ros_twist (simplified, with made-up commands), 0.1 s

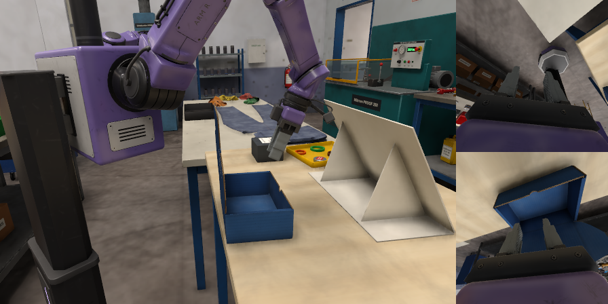R 341 -342 174, -25 28 -93, -74 -67 0, 44. L 575 449 301, -22 0 -98, 1 -100 0, 50. Base. Camera -245 -774 413, 66 68 -31, 71 -70 -4

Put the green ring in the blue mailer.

right_twist: {linear: {x: 0.000, y: 0.000, z: 0.000}, angular: {x: 0.00, y: 0.00, z: 0.00}}
right_gripper: {position: 0.044}
left_twist: {linear: {x: 0.005, y: -0.005, z: -0.003}, angular: {x: 0.00, y: 0.00, z: 0.00}}
left_gripper: {position: 0.050}
cmd_vel: {linear: {x: 0.131, y: -0.004}, angular: {z: -0.66}}
